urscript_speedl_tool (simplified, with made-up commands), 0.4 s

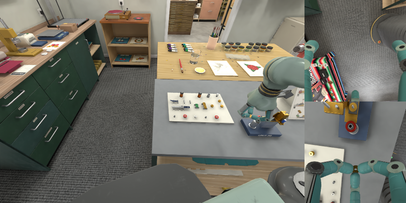R 422 443 351, 13 99 6, -42 11 -90, 10, tips 0 -13 132, 12 7 132, -10 6 132. L -519 169 78, 0 100 0, 95 0 31, 142, tips 0 82 147, 71 -41 147, -71 -41 147. Base. Head -18 45. Camera 567, 0 71 71, 100 0 0

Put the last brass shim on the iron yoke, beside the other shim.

right: speedl(in_tool([0.215, -0.069, -0.002, 0.14, 0.16, -0.42]), a=5)
right: rq_move(255)
right: set_thumb([0.000, 0.000, 0.000])
right: set_index([0.002, -0.002, 0.001])
right: set_middle([-0.002, 0.002, 0.002])
left: speedl(in_tool([0.000, 0.000, 0.000, 0.00, 0.00, 0.00]), a=5)
left: rq_move(0)
left: set_thumb([0.000, 0.000, 0.000])
left: set_index([0.000, 0.000, 0.000])
left: set_middle([0.000, 0.000, 0.000])
set_base([0.000, 0.000, 0.000])
set_head([0.00, 0.00])
